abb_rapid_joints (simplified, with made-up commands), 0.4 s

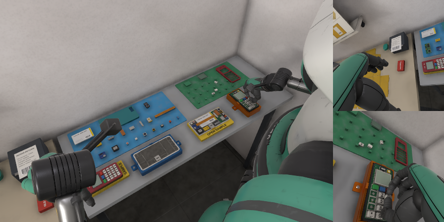R joints -48 22 27 125 11 -53 42, 240 -461 51, 0 0 -100, 77 -64 0, 0, tips 17 35 106, 19 56 108, 6 45 63, -10 43 56, -22 42 51. L joints 19 52 0 134 49 -99 34, 414 274 341, 0 0 -100, -100 0 0, 96, tips 15 12 123, 21 -106 124, 4 -106 125, -12 -107 122, -28 -104 102. Torso joints 342. Base. Camera 116 328 812, 39 -53 -75, -83 -55 -3
T_ROB_R: MoveAbsJ [-47.8,22.1,27.5,124.7,11.1,-52.5,41.5], v10, fine, tool0;
T_ROB_R: g_MoveTo 0.4;
T_ROB_R: Set_thumb [17.2,35.1,106.3];
T_ROB_R: Set_index [19.1,55.7,107.9];
T_ROB_R: Set_middle [6.2,45.4,62.7];
T_ROB_R: Set_ring [-10.2,42.8,55.9];
T_ROB_R: Set_little [-21.9,41.7,51.0];
T_ROB_L: MoveAbsJ [19.3,52.3,0.0,133.9,48.8,-98.8,33.8], v10, fine, tool0;
T_ROB_L: g_MoveTo 96.0;
T_ROB_L: Set_thumb [15.1,12.0,123.1];
T_ROB_L: Set_index [21.1,-105.7,124.2];
T_ROB_L: Set_middle [4.0,-106.2,125.3];
T_ROB_L: Set_ring [-12.5,-106.9,121.5];
T_ROB_L: Set_little [-28.1,-104.4,102.2];
Set_torso [341.9];
Set_base [0.0,0.0,0.0];

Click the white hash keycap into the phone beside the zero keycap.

T_ROB_R: MoveAbsJ [-58.4,25.3,30.2,123.4,22.1,-38.4,30.1], v150, fine, tool0;
T_ROB_R: g_MoveTo 0.0;
T_ROB_R: Set_thumb [17.7,40.2,103.7];
T_ROB_R: Set_index [19.8,51.3,105.6];
T_ROB_R: Set_middle [6.2,45.5,62.7];
T_ROB_R: Set_ring [-10.6,42.3,56.2];
T_ROB_R: Set_little [-21.5,41.7,51.1];
T_ROB_L: MoveAbsJ [19.4,52.3,0.1,134.0,48.9,-99.0,33.8], v10, fine, tool0;
Set_torso [341.0];
Set_base [0.0,-0.1,0.0];
